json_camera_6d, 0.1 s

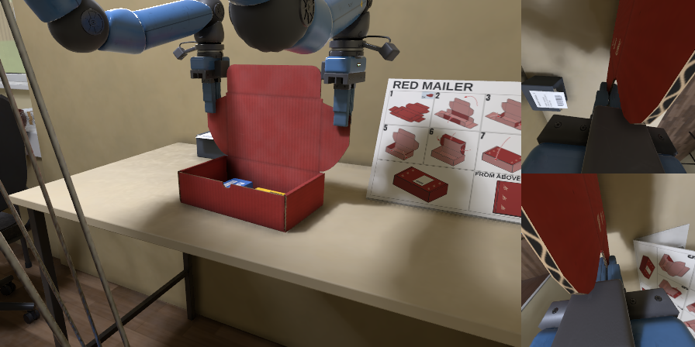R 166 -110 767, 0 95 30, 56 -25 79, 6. L -121 -166 953, 1 95 30, -56 25 -79, 6. Base. Camera 325, 0 -95 -30
{"right": {"position": [0.166, -0.110, 0.767], "rotation": [-0.830, -0.169, 0.532, 0.558, -0.253, 0.790], "gripper": 0.006}, "left": {"position": [-0.121, -0.166, 0.953], "rotation": [0.830, 0.162, -0.534, -0.558, 0.252, -0.791], "gripper": 0.006}, "base": [0.000, 0.000, 0.000]}

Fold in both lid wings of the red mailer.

{"right": {"position": [0.163, -0.108, 0.764], "rotation": [-0.770, -0.189, 0.610, 0.638, -0.243, 0.730], "gripper": 0.004}, "left": {"position": [-0.124, -0.164, 0.949], "rotation": [0.879, 0.138, -0.456, -0.476, 0.276, -0.835], "gripper": 0.005}, "base": [0.000, 0.000, 0.000]}
